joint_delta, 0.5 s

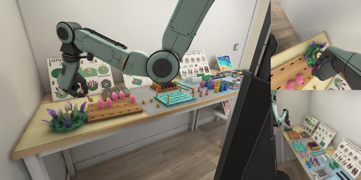R joints -1 15 100 -6 -99 -61, 584 -44 139, -8 -60 -79, 56 63 -54, 0, tips 19 46 148, 22 66 150, 8 54 75, -14 51 67. Torso joints 832. Base. Camera 209 425 357, 24 -90 -36, -97 -25 -2

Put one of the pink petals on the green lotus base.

R494444572641479062500t501508497i501491497m500500500r500499501 B500500500
